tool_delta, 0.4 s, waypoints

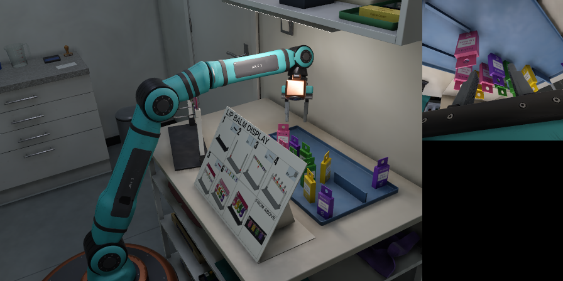R 261 671 1317, -10 91 -41, 97 0 -25, 53. Base. Camera 809, -4 49 87, 100 8 0

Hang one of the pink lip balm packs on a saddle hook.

R526456487502500503500
